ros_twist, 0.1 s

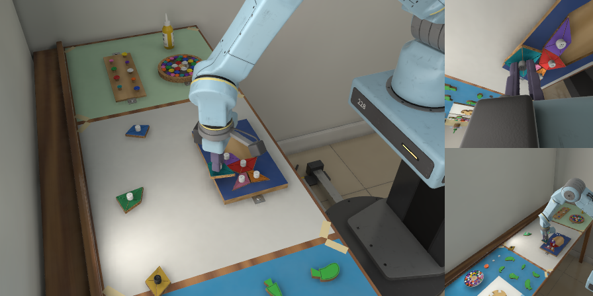R 573 18 66, 0 0 -100, -62 -79 0, 12. Base. Camera 774 637 690, -24 -71 -67, -94 33 -1

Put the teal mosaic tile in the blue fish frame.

twist: {linear: {x: -0.083, y: -0.057, z: -0.009}, angular: {x: 0.02, y: 0.07, z: 1.33}}
gripper: {position: 0.010}
cmd_vel: {linear: {x: 0.000, y: 0.000}, angular: {z: 0.00}}
